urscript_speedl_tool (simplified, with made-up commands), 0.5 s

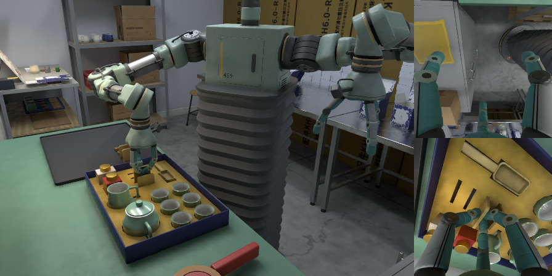R -206 491 930, -2 100 1, 53 2 -85, 2, tips 0 -13 146, 5 4 145, -6 4 145. L 345 276 702, 0 100 0, -88 0 47, 142, tips 0 82 147, 71 -41 147, -71 -41 147. Base. Camera 1456, 0 38 93, 100 0 0

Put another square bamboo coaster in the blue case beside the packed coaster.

right: speedl(in_tool([0.001, 0.001, 0.030, 0.00, 0.00, 0.00]), a=5)
right: rq_move(255)
right: set_thumb([0.000, 0.000, 0.000])
right: set_index([0.000, 0.000, 0.000])
right: set_middle([0.000, 0.000, 0.000])
left: speedl(in_tool([0.000, 0.000, 0.000, 0.00, 0.00, 0.00]), a=5)
left: rq_move(0)
left: set_thumb([0.000, 0.000, 0.000])
left: set_index([0.000, 0.000, 0.000])
left: set_middle([0.000, 0.000, 0.000])
set_base([0.000, 0.000, 0.000])
